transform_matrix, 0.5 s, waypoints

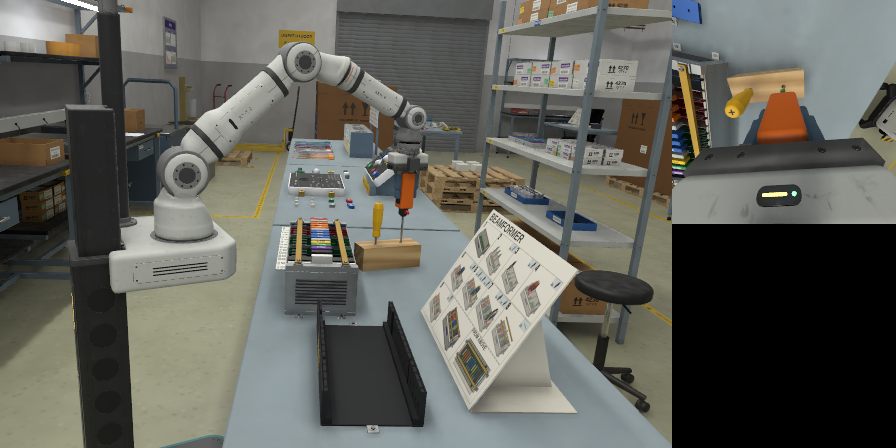R 700 -41 221, 0 0 -100, 99 -12 0, 42. Base. Camera -250 -1379 549, 46 85 -26, 88 -46 5
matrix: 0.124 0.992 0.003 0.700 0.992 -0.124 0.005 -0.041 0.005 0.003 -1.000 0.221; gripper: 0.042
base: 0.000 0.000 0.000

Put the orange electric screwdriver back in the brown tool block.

matrix: 0.120 0.993 -0.001 0.701 0.993 -0.120 0.005 -0.042 0.005 -0.001 -1.000 0.176; gripper: 0.032
